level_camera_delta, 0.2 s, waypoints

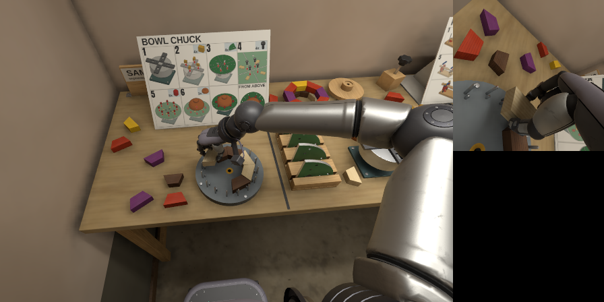R -47 510 348, -1 100 1, -95 -1 30, 17, tips 13 17 104, 13 56 105, 5 37 53, -9 36 47. Base. Head -6 54. Camera 1446, 0 81 58, 100 0 0

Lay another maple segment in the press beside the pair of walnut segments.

R500504500500500500485t501518496i503483495m500500500r500500501 B500500500 E500500
